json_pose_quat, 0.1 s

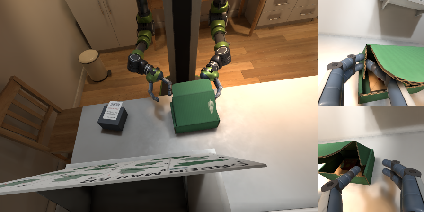R 581 -71 128, 81 43 -40, 43 -90 -10, 50, tips 0 -34 145, 12 34 147, -12 34 147. L 580 157 129, 96 0 -28, 2 -100 6, 0, tips 0 -6 141, 12 -23 146, -12 -24 146. Base. Camera 1078 47 806, -53 -16 -83, -11 99 -12
{"right": {"position": [0.581, -0.071, 0.128], "rotation": [0.163, -0.821, -0.157, -0.524], "gripper": 0.050, "thumb": [0.000, -0.034, 0.145], "index": [0.012, 0.034, 0.147], "middle": [-0.012, 0.034, 0.147]}, "left": {"position": [0.580, 0.157, 0.129], "rotation": [0.017, 0.798, 0.025, 0.601], "gripper": 0.000, "thumb": [0.000, -0.006, 0.141], "index": [0.012, -0.023, 0.146], "middle": [-0.012, -0.024, 0.146]}, "base": [0.000, 0.000, 0.000]}

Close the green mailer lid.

{"right": {"position": [0.602, -0.096, 0.129], "rotation": [0.190, -0.864, -0.162, -0.437]}, "left": {"position": [0.580, 0.157, 0.128], "rotation": [0.018, 0.799, 0.025, 0.601], "thumb": [0.000, -0.013, 0.137], "index": [0.012, -0.015, 0.143], "middle": [-0.012, -0.018, 0.144]}}
